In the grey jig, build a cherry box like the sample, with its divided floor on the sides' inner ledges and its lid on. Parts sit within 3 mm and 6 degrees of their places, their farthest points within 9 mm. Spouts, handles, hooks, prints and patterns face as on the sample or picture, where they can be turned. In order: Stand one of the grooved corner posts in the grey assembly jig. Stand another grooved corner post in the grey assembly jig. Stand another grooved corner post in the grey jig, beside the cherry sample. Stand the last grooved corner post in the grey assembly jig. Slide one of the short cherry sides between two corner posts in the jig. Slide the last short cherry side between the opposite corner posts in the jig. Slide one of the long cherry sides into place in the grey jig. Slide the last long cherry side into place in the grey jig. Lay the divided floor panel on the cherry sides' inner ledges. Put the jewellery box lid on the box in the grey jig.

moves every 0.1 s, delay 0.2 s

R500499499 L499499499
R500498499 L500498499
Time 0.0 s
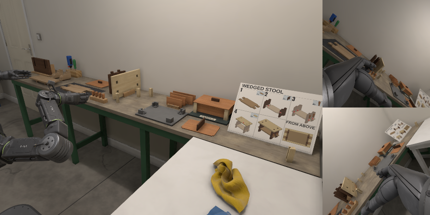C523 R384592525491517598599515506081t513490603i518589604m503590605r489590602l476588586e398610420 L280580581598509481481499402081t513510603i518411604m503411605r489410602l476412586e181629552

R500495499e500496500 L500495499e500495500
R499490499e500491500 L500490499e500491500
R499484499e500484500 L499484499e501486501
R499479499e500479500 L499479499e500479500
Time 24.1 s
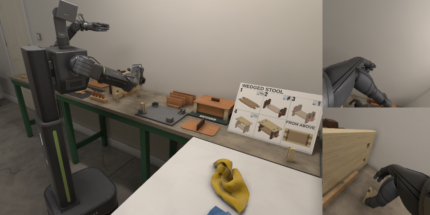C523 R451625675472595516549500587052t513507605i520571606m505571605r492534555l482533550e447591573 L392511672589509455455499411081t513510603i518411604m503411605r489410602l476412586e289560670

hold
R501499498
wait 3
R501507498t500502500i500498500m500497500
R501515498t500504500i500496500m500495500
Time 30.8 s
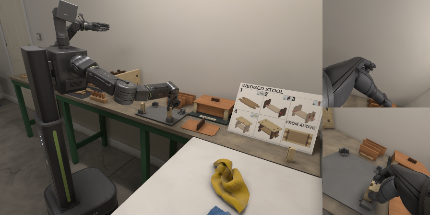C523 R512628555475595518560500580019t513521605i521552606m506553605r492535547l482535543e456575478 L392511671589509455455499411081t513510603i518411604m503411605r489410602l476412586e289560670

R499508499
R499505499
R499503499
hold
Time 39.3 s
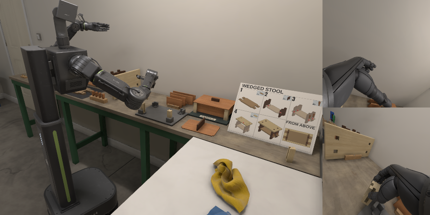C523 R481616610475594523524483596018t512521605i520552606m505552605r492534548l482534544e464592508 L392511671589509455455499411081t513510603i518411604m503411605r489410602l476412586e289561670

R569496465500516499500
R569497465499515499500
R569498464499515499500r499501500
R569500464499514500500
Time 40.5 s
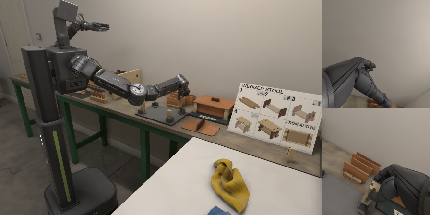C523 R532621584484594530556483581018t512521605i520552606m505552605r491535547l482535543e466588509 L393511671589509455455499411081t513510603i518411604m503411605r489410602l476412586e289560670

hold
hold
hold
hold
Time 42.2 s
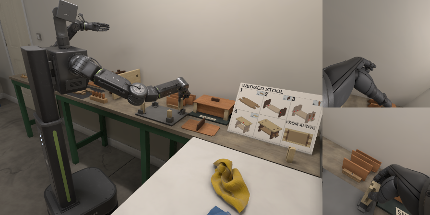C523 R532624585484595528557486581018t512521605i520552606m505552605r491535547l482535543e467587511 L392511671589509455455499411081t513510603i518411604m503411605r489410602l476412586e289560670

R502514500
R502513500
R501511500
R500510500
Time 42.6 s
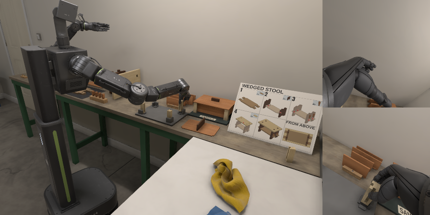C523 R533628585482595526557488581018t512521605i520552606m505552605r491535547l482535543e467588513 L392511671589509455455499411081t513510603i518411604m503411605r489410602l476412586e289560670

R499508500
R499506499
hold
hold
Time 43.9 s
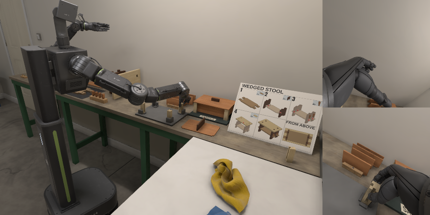C523 R533632585482595526557489581022t512519605i519554606m505554605r491535547l482535543e467589514 L392511671589509455455499411081t513510603i518411604m503411605r489410602l476412586e289561670

R499468499501500499500t501487500i500516500m500516500r500499503l500498504
R499455499502500498500t501491500r500499506
R500442497503501495500t500496500l501498503
R501433495504501492500l501500504
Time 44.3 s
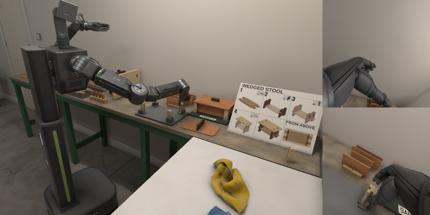C523 R533625585483595526557488581046t512508605i519568606m505567605r491535550l482533545e467587512 L392511671589509455455499411081t513510603i518411604m503411605r489410602l476412586e289561670

R502427493505501490500r500500502
R502425490505501490500e504476481
R503425488505501490500e505474484
R505426486504501490500
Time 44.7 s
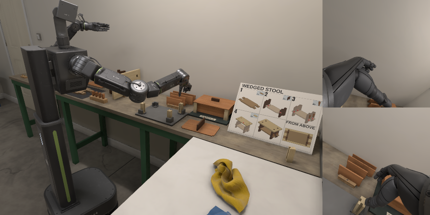C523 R534603584492595530556479580053t512506605i519572606m505572605r491534555l482533550e468581506 L392511671589509455455499411081t513510603i518411604m503411605r489410602l476412586e289561670

R507429484504502490500
R508434483504502491500
R508446483503501493500
R507459485503501495500
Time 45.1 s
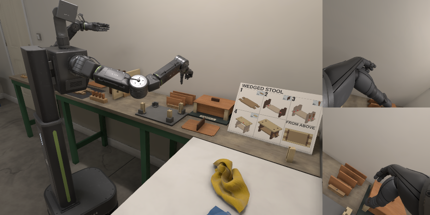C523 R536583580502594534555471578053t512506605i519572606m505572605r491534555l482533550e470573502 L392511671589509455455499411081t513510603i518411604m503411605r489410602l476412586e289561670

R505476489
hold
hold
hold
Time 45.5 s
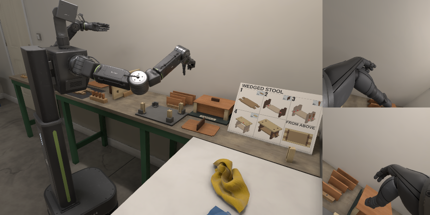C523 R539571576507593536554466577053t512506605i519572606m505572605r491534555l482533550e470570502 L392511671589509455455499411081t513510603i518411604m503411605r489410602l476412586e289561670

hold
hold
B501495502
R499499499 B503485507
B506474512
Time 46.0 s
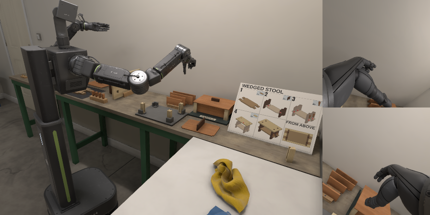C523 R539570576507593537554466577053t512506605i519572606m505572605r491534555l482533550e471570502 L392511671589509455455499411081t513510603i518411604m503411605r489410602l476412586e289560669

B508464516
B510454520
B512446524
B514440527
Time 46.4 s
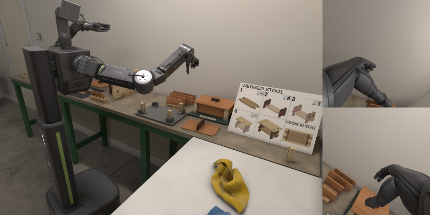C523 R547570576506593537551466579053t512506605i519572606m505572605r491534555l482533550e484570499 L397511666591509458458499409081t513510603i518411604m503411605r489410602l476412586e296560658

B515437529
B516434531
B516433531
B515433530
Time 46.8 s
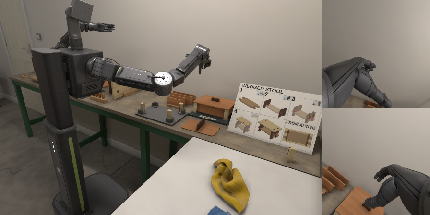C523 R566570576503593537545466582053t512506605i519572606m505572605r491534555l482533550e510570495 L409511654594509466466499406081t513510603i518411604m503411605r489410602l476412586e309560638

B515436529
B514440527
B512446524
B510454521
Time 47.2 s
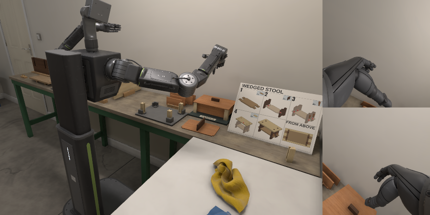C523 R587570578499593537538466586053t512506605i519572606m505572605r491534555l482533550e537570492 L424510642596509474474499403081t513510603i518411604m503411605r489410602l476412586e325560618

B508463517
B506473512
B504484507
hold
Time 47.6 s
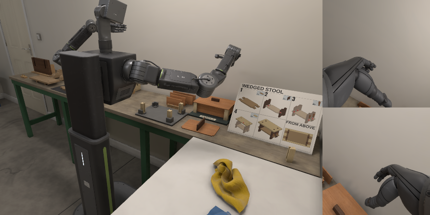C523 R600571580497593537533466588053t512506605i519572606m505572605r491534555l482533550e553570492 L434510635598509480480499402081t513510603i518411604m503411605r489410602l476412586e335561607

hold
hold
hold
hold
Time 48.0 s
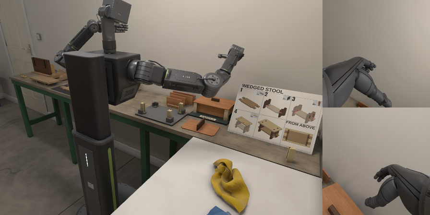C523 R601570581497593537532466588053t512506605i519572606m505572605r491534555l482533550e555570492 L435511635598509480480499402081t513510603i518411604m503411605r489410602l476412586e336561606

hold
hold
hold
hold
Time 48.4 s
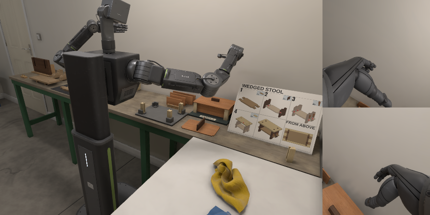C523 R602570581497593537532466588053t512506605i519572606m505572605r491534555l482533550e555570492 L435511634598509480480499402081t513510603i518411604m503411605r489410602l476412586e336560606

hold
hold
R504495489499503499500
R509490478499507499500
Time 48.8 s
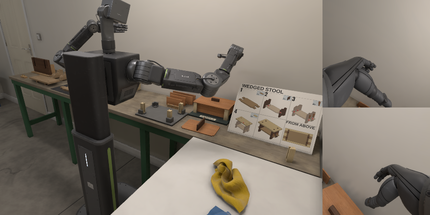C523 R602570581497593537532466588053t512506605i519572606m505572605r491534555l482533550e555570492 L435511635598509480480499402081t513510603i518411604m503411605r489410602l476412586e336560606

R516486462497512497500
R522486449496516497500
R526487440494519496500
R528489436493522496500
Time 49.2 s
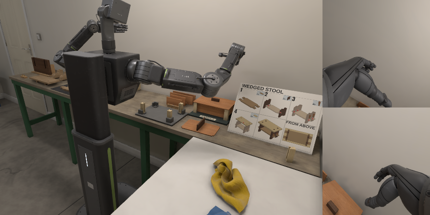C523 R606567572503594535540467586053t512506605i519572606m505572605r491534555l482533550e555568485 L435511635598509480480499402081t513510603i518411604m503411605r489410602l476412586e336561606

R529490435492523495500
R528491436491524495500
R527492437491524495500
R527493438491525495500
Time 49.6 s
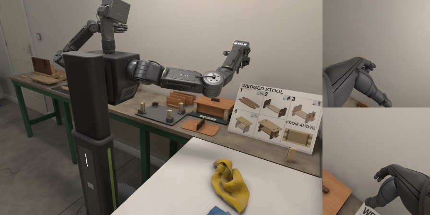C523 R615564553514596526558471576053t512506605i519572606m505572605r491534555l482533550e553563473 L435511634598509480480499402081t513510603i518411604m503411605r489410602l476412586e336561606

R527495438491525495500
R526496437491525495500
R526497436492525495500
R526498436492525496500
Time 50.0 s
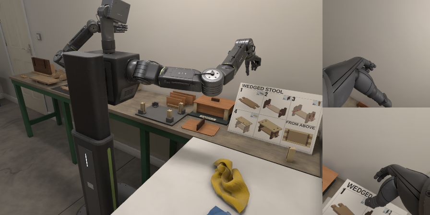C523 R624563533524596512574474562053t512506605i519572606m505572605r491534555l482533550e550558464 L435511634598509480480499402081t513510603i518411604m503411605r489410602l476412586e336560606

R527498435492525497500
R528500433493525498500
R528502432493525499500
R528504431494525500500
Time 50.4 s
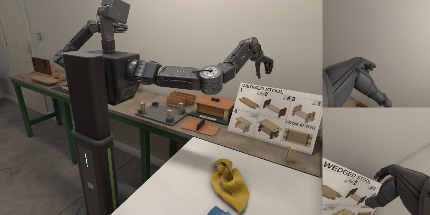C523 R632563513528596497587476542053t512506605i519572606m505572605r491534555l482533550e547554458 L435511634598509480480499402081t513510603i518411604m503411605r489410602l476412586e336560606

R527506430495524501500
R526509430495523501500
R524514430496522501500
R522520431496521502500
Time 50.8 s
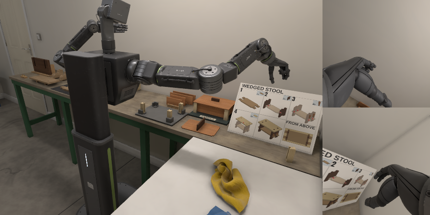C523 R641564491525596485596478520053t512506605i519572606m505572605r491534555l482533550e547553457 L435511634598509480480499402081t513510603i518411604m503411605r489410602l476412586e336560606

R520528434496520502500
R517536438497519502500
R512547447497517502500
R507557456497516501500
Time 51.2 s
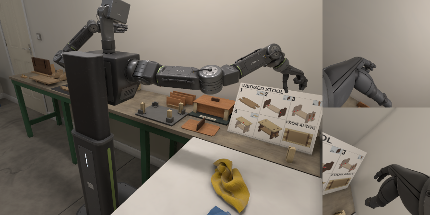C523 R647572471519596477598481499053t512506605i519572606m505572605r491534555l482533550e547554458 L435511634598509480480499402081t513510603i518411604m503411605r489410602l476412586e336560606

R503565466497515501500
R500569475497514501500
R498572483497513501500
R498574489497511501500
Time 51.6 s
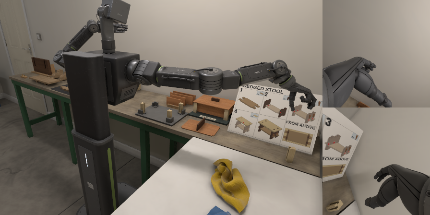C523 R649591458513595472597482484053t512506605i519572606m505572605r491534555l482533550e547556458 L435510634598509480480499402081t513510603i518411604m503411605r489410602l476412586e336560606

R498572493498510501500
R498569495498508501500
R498558497498506501500
R498547498498504501500
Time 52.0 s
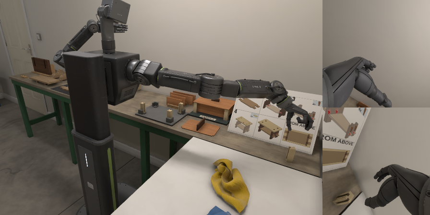C523 R649613455508595469595483473053t512506605i519572606m505572605r491534555l482533550e549565463 L435511634598509480480499402081t513510603i518411604m503411605r489410602l476412586e336560606

R498530499
hold
R498505500500501500500
hold
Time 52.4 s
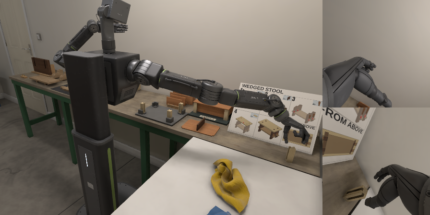C523 R649625455506594467594483470053t512506605i519572606m505572605r491534555l482533550e550571469 L435511634598509480480499402081t513510603i518411604m503411605r489410602l476412586e336560606

hold
hold
R499507500t500501500i500499500m500497500
R499516501t500503500i500497500m500495500
R499523501
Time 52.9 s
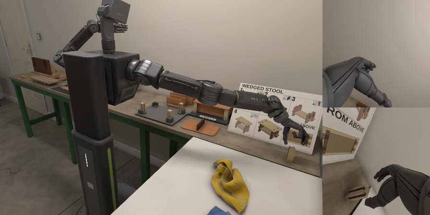C523 R648626455506594467594483470053t512506605i519572606m505572605r491534555l482533550e550572470 L435511634598509480480499402081t513510603i518411604m503411605r489410602l476412586e336560606

R498525501t500503500i500497500m500495500
R498521500t500503500i500496500m500495500
R498514500t500504500m500495500
R499507499500500499500i500495500m500495500
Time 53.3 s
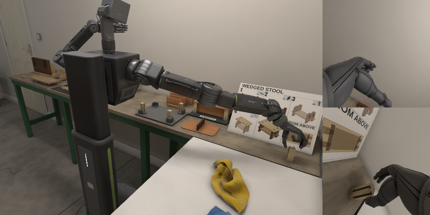C523 R648632455506594467594484470045t512509605i519569606m505566605r491534555l482533550e551576475 L435511634598509480480499402081t513510603i518411604m503411605r489410602l476412586e336560606

R499503499t500504500i500495500m500495500
Rt500505500i500494500m500495500
Ri500494500m500495500
Rt500505500i500494500m500495500
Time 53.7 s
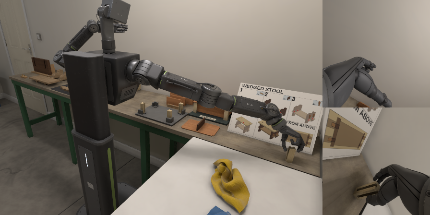C523 R648635455506594467594483470035t513513605i519563606m505560605r491534555l482533550e551577477 L435511634598509480480499402081t513510603i518411604m503411605r489410602l476412586e336560606

Rt500505500i500493500m500495500
Rt500506500i500493500m500495500
R498497500t500506500i500493500m500495500
R498492500t500501500i500493500m500499500
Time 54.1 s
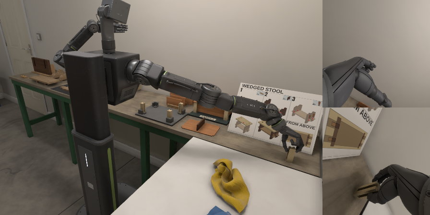C523 R648635455507594467594483470023t513519605i519555606m505554605r491534555l482533550e551577477 L435511634598509480480499402081t513510603i518411604m503411605r489410602l476412586e336560606

R497485500500499500500t500505499i500497499m500498499
R491475505500496500500t501511497i500496498m500497498r500500499l500500499e494472460
R481467512500492500500t501516495i499495497m500495497r500500497l500500498e488453445
R465464522500486500500t501515496m500494498
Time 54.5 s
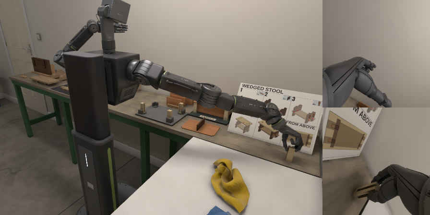C523 R648633456507594467594483470020t512519605i520552606m505552606r491534555l482533550e550575471 L435511634598509480480499402081t513510603i518411604m503411605r489410602l476412586e336560606

R451467530499482501500i499493498m500494498l501500498
R440472538498479502500t501512497r500500498l501501498
R438479540498479503500r500500498
R451487531499484503500
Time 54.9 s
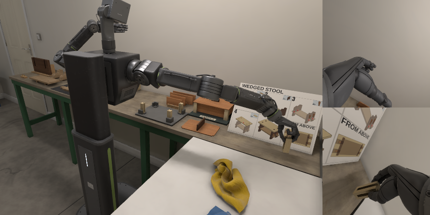C523 R640622462513594467597481484018t513522604i520552606m505552605r492534552l482533547e545554454 L435510634598509480480499402081t513510603i518411604m503411605r489410602l476412586e336561606

R469493518r500500498l500500498
hold
hold
Rr500501498l500500498
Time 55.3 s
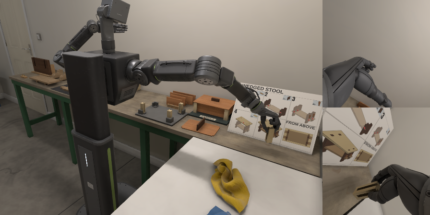C523 R627618472517593468598482500018t513522604i520552606m505552605r492534550l482534545e541542451 L435511635598509480480499402081t513510603i518411604m503411605r489410602l476412586e336560606

hold
R497498501500499500500
R486496509499494500500
R473494519498488500500t502512497r500501499l500501500
